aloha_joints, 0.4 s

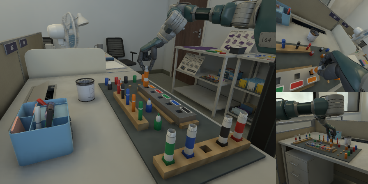R joints 100 64 -109 122 -129 84 -79, 503 -265 136, 0 0 -100, 79 -61 0, 10, tips 15 37 125, 22 63 125, 4 62 124, -10 40 66, -22 39 59. Torso joints 622. Base. Camera 840 393 304, -38 -85 -36, -92 40 3
[1.737, 1.124, -1.898, 2.133, -2.253, 1.473, -1.385, 0.11, 0.015, 0.037, 0.125, 0.022, 0.063, 0.125, 0.004, 0.062, 0.124, -0.010, 0.040, 0.066, -0.022, 0.039, 0.059, 0.622, 0.000, 0.000, 0.000]

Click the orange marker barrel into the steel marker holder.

[1.733, 1.136, -1.899, 2.139, -2.250, 1.440, -1.431, 0.00, 0.015, 0.055, 0.119, 0.021, 0.056, 0.123, 0.004, 0.054, 0.120, -0.010, 0.040, 0.066, -0.021, 0.039, 0.060, 0.622, 0.000, 0.000, 0.000]
